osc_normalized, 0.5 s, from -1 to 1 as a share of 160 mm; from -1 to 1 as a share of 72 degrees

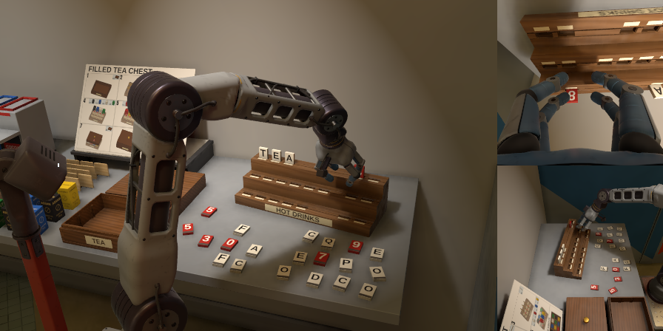R 805 -298 916, 52 -7 -85, 19 98 3, 33, tips 18 -25 147, 18 25 147, -18 25 147, -18 -25 147. Base. Camera -333 -499 1510, 83 34 -44, 35 -94 -6

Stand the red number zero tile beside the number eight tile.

[-0.539, 0.614, -0.069, 0.172, 0.309, 0.021, 0.47, 0.000, 0.000, 0.000, 0.000, 0.000, 0.000, 0.000, 0.000, 0.000, 0.000, 0.000, 0.000, 0.000, 0.000, 0.000]
